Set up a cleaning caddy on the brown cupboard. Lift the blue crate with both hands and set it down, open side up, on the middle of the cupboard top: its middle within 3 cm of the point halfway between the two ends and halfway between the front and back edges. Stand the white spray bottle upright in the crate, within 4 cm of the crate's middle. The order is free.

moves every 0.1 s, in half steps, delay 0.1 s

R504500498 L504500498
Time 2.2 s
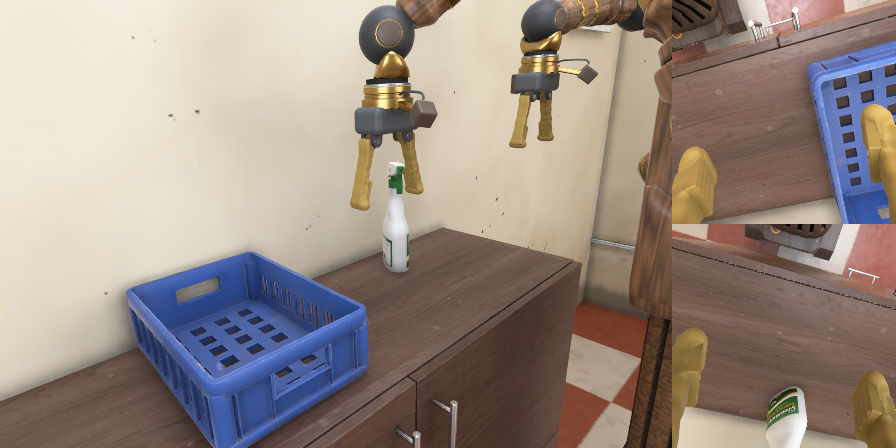C517 R596529460500600500424500435100e666464489 L518539400500600500424501435100e585443389

R503502497 L503502497
R503514497e486534507 L503514497e477534520
R503532497e485552505 L503532497e477552520
R503552497e485568505 L503552497e475570520
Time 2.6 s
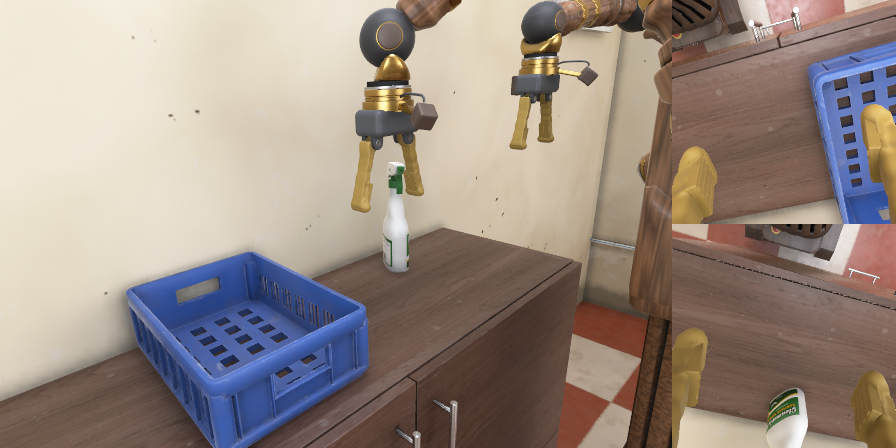C517 R596530460500600500424500435100e666464489 L518540400500600500424500435100e584443390

R501566496e483578507 L501566496e472578520
R501568496e483580507 L501568496e472580520
R501566496e483580507 L501564496e475580520
R503560497e486578507 L501560498e477578520
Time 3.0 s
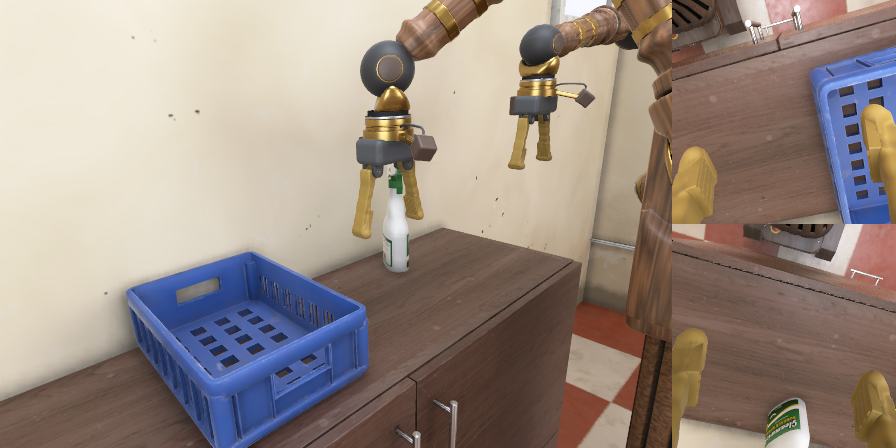C517 R596541460500600500424500435100e665473489 L518550399500600500424500435100e584451390

R503556497e486576507 L503556497e477576520
R501554498e486574507 L503554497e479574519
R501552498e488572505 L503552497e480574520
R501544498e489570504 L503544497e484572518
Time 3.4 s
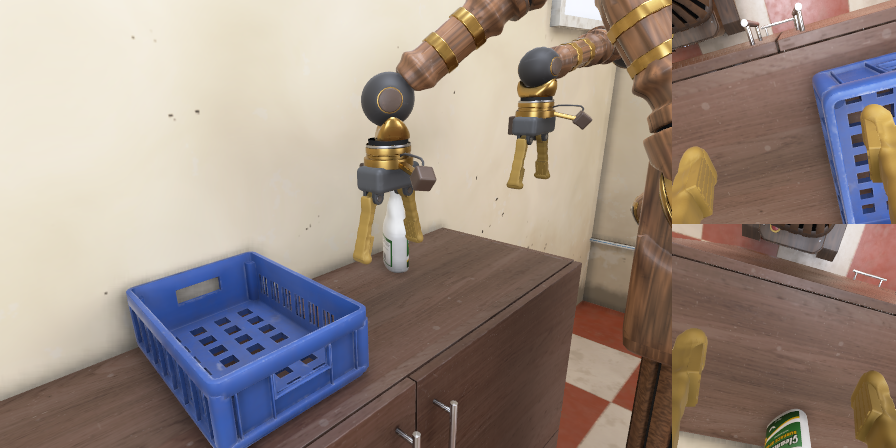C517 R596550460500600500424500435100e665482489 L518559399500600500424500435100e584461390

R503528497e489554504 L501528498e484558518
Le484540518
hold
hold
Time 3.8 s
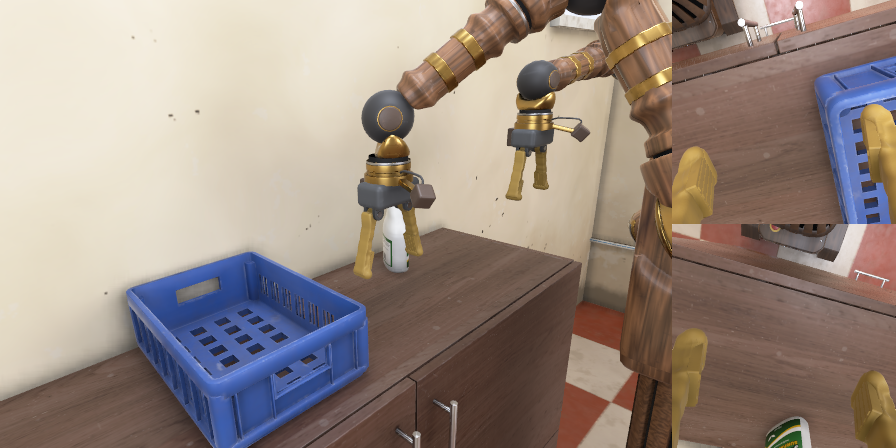C517 R596554460500600500424500435100e666489489 L518564400500600500424500435100e584468390

hold
R490504494499502504500 L491502492503500503490
R474510491495502512500 L478502486505500504500
R446518485492504522500 L453506475509500508500
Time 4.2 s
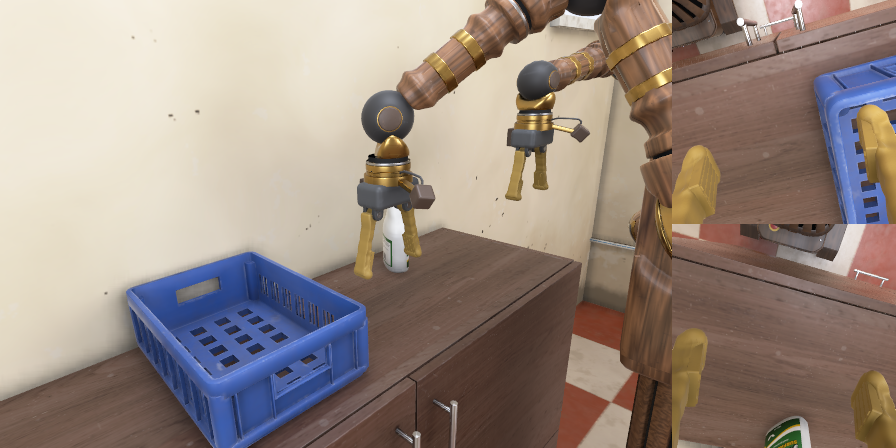C517 R595555459499600500423499436100e666489489 L517564399500600501424500435090e584468390

R422524480488506532500 L431508467512500510500
R403530474487510539500 L413510459517500514500
R392532472486510544500 L402510455518500516500
R387534471484510547500 L399512452520500517500
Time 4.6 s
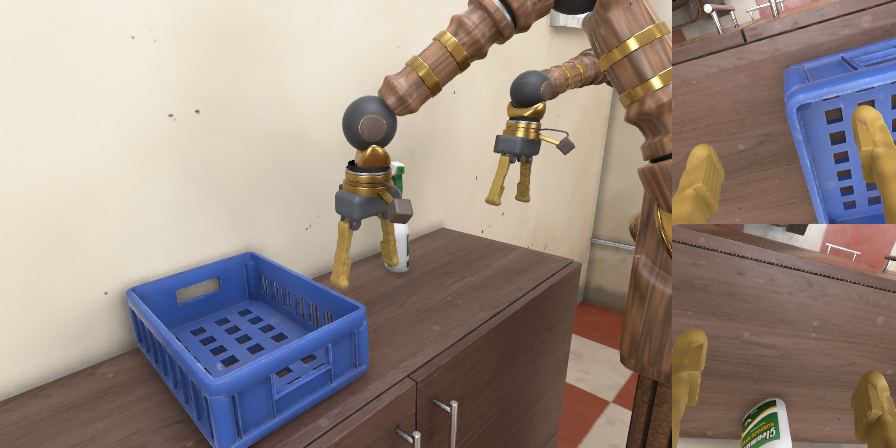C517 R583559457483598494423483439100e663492490 L506565395495600508423501436090e577468384

R386534473484510549500 L397512454518500519500e409540458
R386534473484510549500 L397512454518498519500
R386534473484512549500 L396510452517498517500
R386532470484510547500 L397510451517498517500
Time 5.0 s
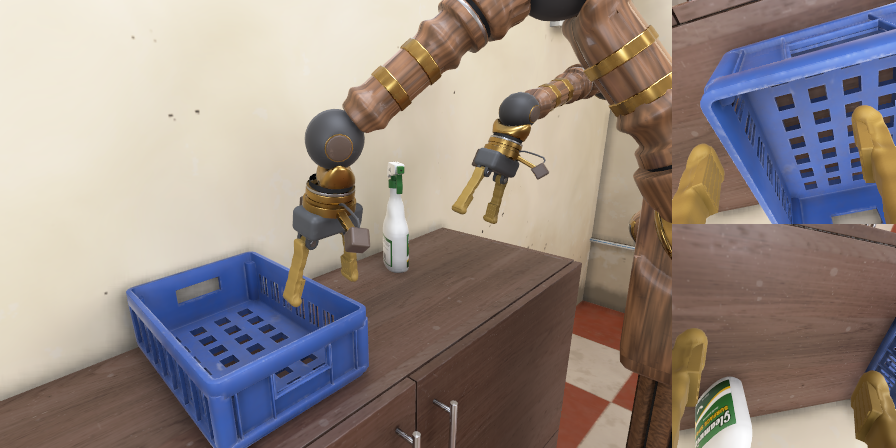C517 R565564453459590488427459446100e657498490 L490567388486597518424501435090e565471373

R386532470482510548500 L397510451518500519500
R386532470484510547500 L397510451518500519500
R389532470484512549500 L399510452520500517500
R391534470484510547500 L399510452520500517500
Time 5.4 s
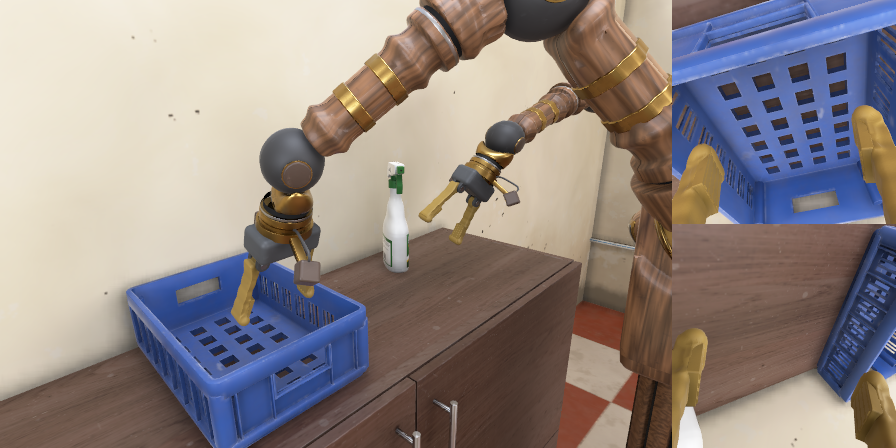C517 R544570449435574483438435456100e647506487 L471570380477593529423500436090e552479358

R396536468484510547500 L399510452520498517500
R397534469484508547500 L403508453518498519500
R403530472485510545500 L409506456517498517500
R420526479487508536500 L426504463514500515500e444580488
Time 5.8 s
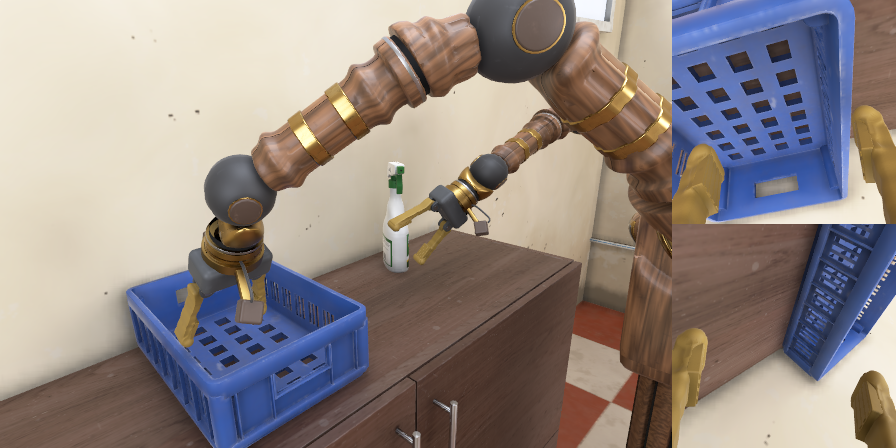C517 R526575445418554481454418464100e638522485 L455571373469587538424501435090e543490348

R442520484489508528500 L445504471509500511500e453568502
R467512492 L470500482
hold
R498504496
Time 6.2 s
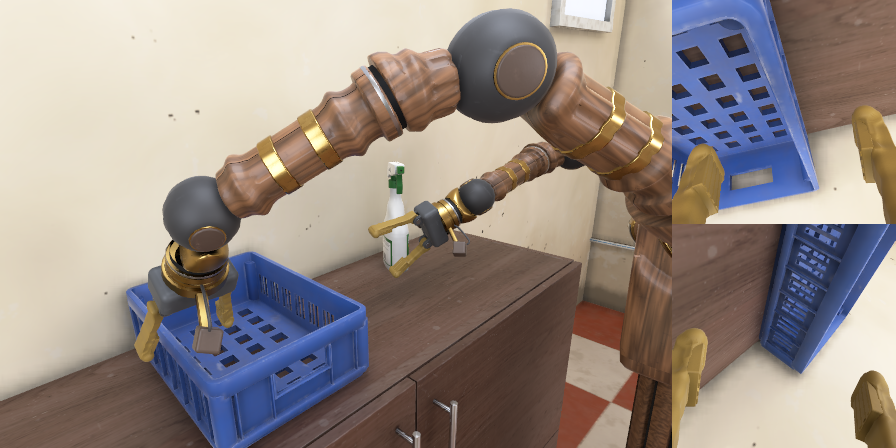C517 R519577443412544482463412469100e635535484 L447572370466584541424500435090e539495345

R504502495
hold
hold
hold
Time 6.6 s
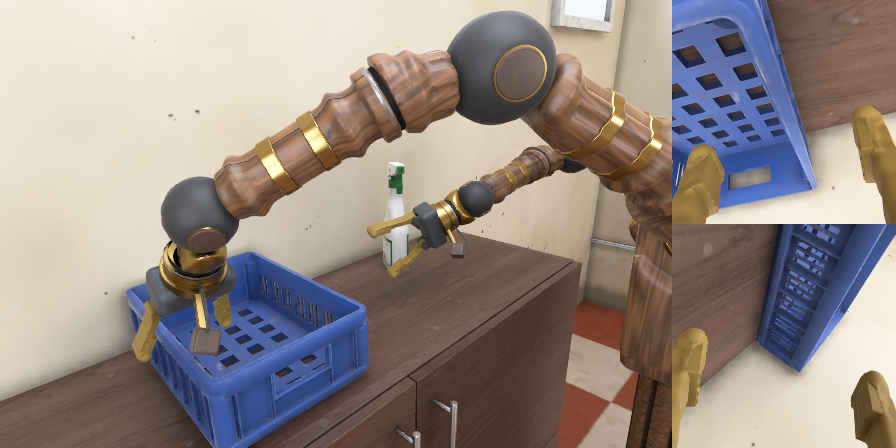C517 R518577443411543482464412470100e635537484 L447572370465584541424500435090e539496345

hold
R508502494 L507496495
hold
hold
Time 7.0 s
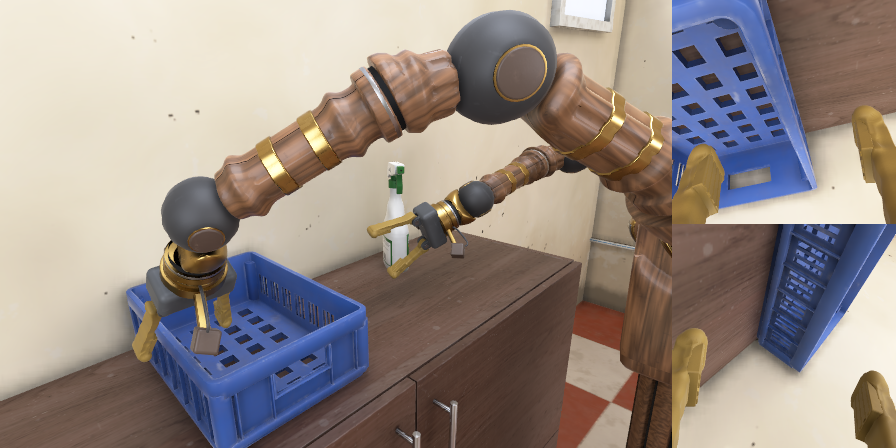C517 R518577443411543482464412470100e635537484 L447572370465584541424500435090e539496345

L505496497
hold
hold
R507502495 L500506503
